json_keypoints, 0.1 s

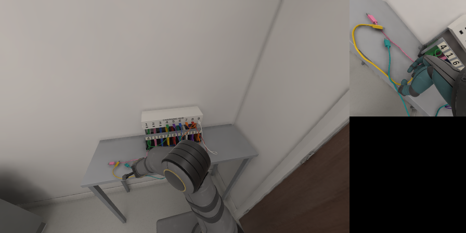R 427 248 884, 0 3 -100, 100 1 0, 13, tips 14 21 91, 15 58 91, 5 36 62. Base. Camera 25 141 1542, 79 -17 -59, -21 -98 0
{"arm": {"points": [427.4, 243.7, 1004.1, 410.8, 247.4, 884.1, 443.9, 247.8, 884.1], "thumb": [14.3, 21.4, 90.7], "index": [14.5, 57.7, 91.4], "middle": [4.7, 36.4, 62.5]}, "base": [0.0, 0.0, 0.000]}

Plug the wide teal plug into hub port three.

{"arm": {"points": [428.6, 244.5, 1018.8, 412.5, 251.0, 898.9, 445.8, 250.7, 899.0], "thumb": [14.3, 20.8, 91.3], "index": [13.9, 58.1, 91.5], "middle": [4.7, 36.4, 62.6]}, "base": [0.1, 0.0, 0.000]}
